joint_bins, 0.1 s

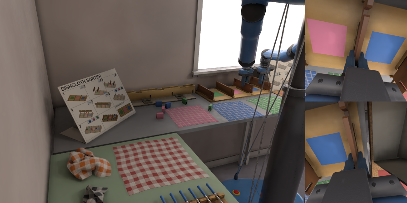R joints -8 42 41 0 -83 -15, 654 -132 61, -1 0 -100, 40 -92 0, 12. L joints -21 32 58 1 -90 44, 589 23 61, 0 -1 -100, 40 -92 1, 12. Torso joints 741. Base. Camera -1168 651 629, 92 4 -38, 4 -100 0

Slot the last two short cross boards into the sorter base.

128 129 126 128 129 128 0 128 128 127 128 129 128 0 128 128 128 128
